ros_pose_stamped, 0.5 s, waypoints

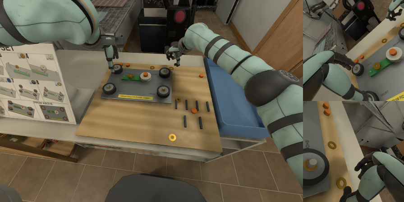R 720 -22 51, -1 1 -100, 77 64 0, 26, tips 13 13 91, 13 65 91, 5 37 62. L 529 198 183, 0 0 -100, -99 -17 0, 69, tips 13 2 105, 18 -80 106, 3 -80 106. Base. Head 7 42. Camera 197 12 444, 56 9 -82, 12 -99 -3
right_pose: {position: {x: 0.7202, y: -0.0216, z: 0.0511}, orientation: {x: -0.427, y: -0.904, z: 0.000, w: 0.006}}
right_gripper: {position: 0.0255}
right_thumb: {thumb_x: 0.0130, thumb_y: 0.0125, thumb_z: 0.0909}
right_index: {index_x: 0.0133, index_y: 0.0646, index_z: 0.0915}
right_middle: {middle_x: 0.0050, middle_y: 0.0367, middle_z: 0.0620}
left_pose: {position: {x: 0.5290, y: 0.1982, z: 0.1829}, orientation: {x: -0.765, y: 0.644, z: -0.001, w: 0.001}}
left_gripper: {position: 0.0688}
left_thumb: {thumb_x: 0.0129, thumb_y: 0.0016, thumb_z: 0.1049}
left_index: {index_x: 0.0177, index_y: -0.0796, index_z: 0.1056}
left_middle: {middle_x: 0.0033, middle_y: -0.0801, middle_z: 0.1056}
base: {forward: 0.0000, left: 0.0000, turn_left: 0.000}
head: {pan: 0.127, tilt: 0.730}

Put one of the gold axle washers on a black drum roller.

right_pose: {position: {x: 0.7240, y: -0.0220, z: 0.0479}, orientation: {x: -0.424, y: -0.906, z: -0.002, w: 0.000}}
right_gripper: {position: 0.0237}
right_thumb: {thumb_x: 0.0133, thumb_y: 0.0146, thumb_z: 0.0906}
right_index: {index_x: 0.0134, index_y: 0.0635, index_z: 0.0913}
right_middle: {middle_x: 0.0050, middle_y: 0.0367, middle_z: 0.0619}
left_pose: {position: {x: 0.5287, y: 0.1982, z: 0.1831}, orientation: {x: -0.765, y: 0.644, z: -0.002, w: 0.001}}
left_gripper: {position: 0.0686}
left_thumb: {thumb_x: 0.0130, thumb_y: 0.0008, thumb_z: 0.1049}
left_index: {index_x: 0.0177, index_y: -0.0798, index_z: 0.1056}
left_middle: {middle_x: 0.0034, middle_y: -0.0794, middle_z: 0.1056}
